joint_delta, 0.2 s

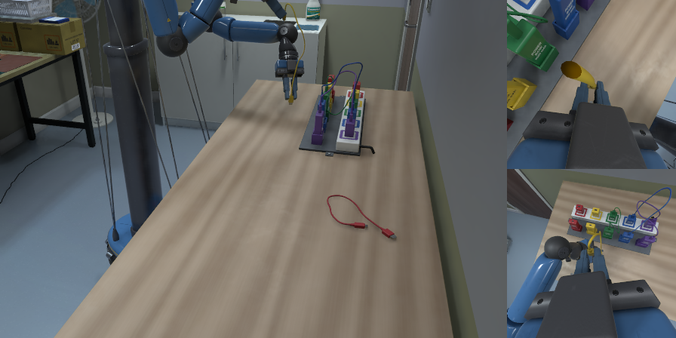R joints -38 5 139 -9 -105 8, 436 18 1205, 58 27 -77, 42 -91 0, 12. L joints -12 2 90 30 -75 -58, 481 17 928, 18 -53 -83, -93 -38 4, 16. Torso joints 835. Base. Camera 726 -1523 1478, -21 85 -48, 97 24 0

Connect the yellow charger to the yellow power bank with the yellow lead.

R500500500500500500488 L500500500500500500484 B500500500
